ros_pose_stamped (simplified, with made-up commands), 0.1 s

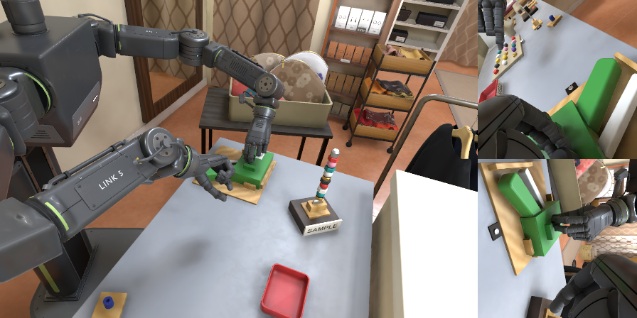R 472 -224 128, 60 -27 -76, 41 91 0, 12, tips 13 22 104, 13 56 105, 5 37 63, -8 34 55, -18 32 50. L 554 -8 58, 0 0 -100, 33 94 0, 18, tips 12 -23 104, 20 -53 106, 5 -55 106, -8 -34 54, -18 -33 49. Base. Camera 439 -676 585, 9 77 -63, 100 -6 8
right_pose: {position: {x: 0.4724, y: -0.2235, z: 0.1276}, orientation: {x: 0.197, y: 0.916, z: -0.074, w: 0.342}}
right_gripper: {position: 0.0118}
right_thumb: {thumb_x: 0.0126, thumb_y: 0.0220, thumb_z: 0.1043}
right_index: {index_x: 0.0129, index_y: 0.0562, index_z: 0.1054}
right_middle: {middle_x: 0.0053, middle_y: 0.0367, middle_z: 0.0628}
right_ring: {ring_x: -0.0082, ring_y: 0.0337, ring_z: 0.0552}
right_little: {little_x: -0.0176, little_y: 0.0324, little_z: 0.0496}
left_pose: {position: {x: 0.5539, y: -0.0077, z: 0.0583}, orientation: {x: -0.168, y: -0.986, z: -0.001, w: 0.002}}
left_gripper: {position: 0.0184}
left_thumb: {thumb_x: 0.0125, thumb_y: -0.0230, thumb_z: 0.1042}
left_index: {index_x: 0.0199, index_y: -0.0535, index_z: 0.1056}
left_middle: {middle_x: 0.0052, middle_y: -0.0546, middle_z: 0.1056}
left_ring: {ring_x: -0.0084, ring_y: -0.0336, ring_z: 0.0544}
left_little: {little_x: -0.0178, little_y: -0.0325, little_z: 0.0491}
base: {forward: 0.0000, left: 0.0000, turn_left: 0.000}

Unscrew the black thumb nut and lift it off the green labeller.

right_pose: {position: {x: 0.4721, y: -0.2232, z: 0.1278}, orientation: {x: 0.197, y: 0.916, z: -0.075, w: 0.342}}
right_gripper: {position: 0.0122}
right_thumb: {thumb_x: 0.0125, thumb_y: 0.0224, thumb_z: 0.1044}
right_index: {index_x: 0.0127, index_y: 0.0568, index_z: 0.1052}
right_middle: {middle_x: 0.0055, middle_y: 0.0367, middle_z: 0.0623}
right_ring: {ring_x: -0.0087, ring_y: 0.0339, ring_z: 0.0556}
right_little: {little_x: -0.0173, little_y: 0.0325, little_z: 0.0496}
left_pose: {position: {x: 0.5547, y: -0.0074, z: 0.0587}, orientation: {x: 0.058, y: -0.998, z: -0.001, w: 0.003}}
left_gripper: {position: 0.0034}
left_thumb: {thumb_x: 0.0145, thumb_y: -0.0384, thumb_z: 0.0997}
left_index: {index_x: 0.0189, index_y: -0.0470, index_z: 0.1032}
left_middle: {middle_x: 0.0052, middle_y: -0.0461, middle_z: 0.1021}
left_ring: {ring_x: -0.0084, ring_y: -0.0336, ring_z: 0.0520}
left_little: {little_x: -0.0167, little_y: -0.0325, little_z: 0.0472}
